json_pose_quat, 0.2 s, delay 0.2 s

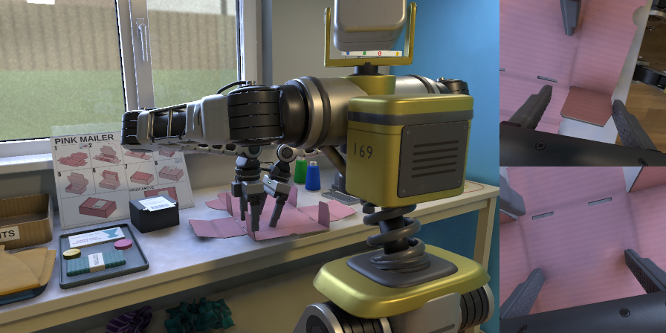R 455 14 17, 2 34 -94, 100 -6 0, 108. L 366 104 48, -1 0 -100, -100 6 1, 80. Base. Camera -527 468 420, 90 -37 -22, -39 -92 -2
{"right": {"position": [0.455, 0.014, 0.017], "rotation": [0.119, -0.718, -0.675, -0.127], "gripper": 0.108}, "left": {"position": [0.366, 0.104, 0.048], "rotation": [0.003, 0.685, -0.729, -0.005], "gripper": 0.080}, "base": [0.000, 0.000, 0.000]}

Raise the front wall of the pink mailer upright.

{"right": {"position": [0.452, 0.013, 0.001], "rotation": [0.116, -0.718, -0.675, -0.121]}, "left": {"position": [0.387, 0.103, 0.066], "rotation": [0.002, 0.686, -0.727, -0.003], "gripper": 0.079}}
